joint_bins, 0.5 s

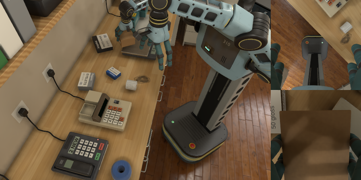R joints 95 105 -97 113 -106 93 18, 323 -547 111, -6 -24 -97, -98 17 1, 95, tips 18 -55 131, 19 56 132, -19 58 132, -19 -58 132. L joints 142 -9 -130 44 -23 103 -49, 476 -16 416, 0 0 -100, 0 -100 0, 112, tips 19 66 131, 19 -66 131, -19 -66 131, -19 66 131. Torso joints 656. Camera 831 438 920, -32 -54 -78, -86 51 0

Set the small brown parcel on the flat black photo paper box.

119 78 130 29 135 93 32 183 128 128 128 128 128 128 128 128 128 128 128 128 128 128 128 128 128 128 128 255 128 128 128 128 128 128 128 128 128 128 128 128 128
